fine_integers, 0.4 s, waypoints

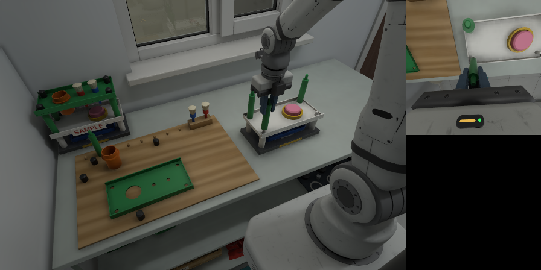R 433 -29 190, -1 0 -100, -1 -100 0, 21. Base. Camera -70 375 674, 68 -25 -69, -38 -92 -5
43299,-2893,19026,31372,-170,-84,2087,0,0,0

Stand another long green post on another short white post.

43470,-2968,18759,31367,-156,-75,1087,-11,0,0
